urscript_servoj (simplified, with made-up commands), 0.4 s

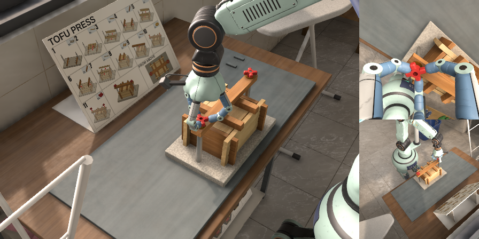R joints -20 1 114 -2 56 104, 352 137 170, -2 3 -100, 12 -99 -3, 28, tips 0 -24 132, 19 10 132, -18 10 132. Torso joints 181. Base. Camera -28 767 848, 43 -60 -68, -81 -59 1
servoj([-0.3532, 0.0141, 1.9840, -0.0372, 0.9728, 1.8150])
rq_move(205)
set_thumb([0.000, -0.024, 0.132])
set_index([0.019, 0.010, 0.132])
set_middle([-0.018, 0.010, 0.132])
set_torso([0.181])
set_base([0.000, 0.000, 0.0000])

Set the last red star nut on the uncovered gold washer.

servoj([-0.3624, -0.0110, 1.9571, -0.0496, 1.0234, 1.8268])
rq_move(132)
set_thumb([0.000, -0.043, 0.143])
set_index([0.040, 0.023, 0.146])
set_middle([-0.040, 0.023, 0.146])
